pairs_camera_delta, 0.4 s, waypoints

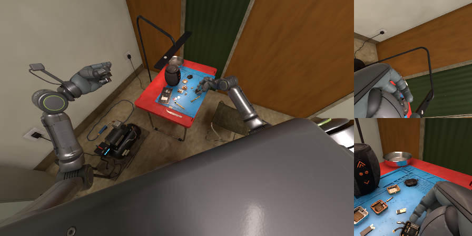R 155 -202 865, -54 43 72, 2 -85 52, 20, tips 19 28 148, 18 79 149, 7 52 88, -12 48 78, -26 47 70. L -271 -223 494, 90 -43 12, 36 54 -76, 12, tips 21 -35 128, 21 -77 129, 8 -52 88, -12 -48 79, -26 -46 71. Camera 654, 0 -52 -85

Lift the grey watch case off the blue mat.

R: position x=+0 y=+1 z=+0 rotation rx=+0.0 ry=+0.1 rz=+0.1 grip=-20 thumb thumb_x=+0 thumb_y=+12 thumb_z=-3 index index_x=+2 index_y=-13 index_z=-4 middle middle_x=+0 middle_y=+0 middle_z=-7 ring ring_x=+0 ring_y=+0 ring_z=-5 little little_x=+1 little_y=+1 little_z=-4 | L: position x=+0 y=+0 z=+0 thumb thumb_x=+0 thumb_y=+1 thumb_z=+0 index index_x=+0 index_y=+0 index_z=+0 middle middle_x=+0 middle_y=+0 middle_z=+0 ring ring_x=+0 ring_y=+0 ring_z=+0 little little_x=+0 little_y=+0 little_z=+0
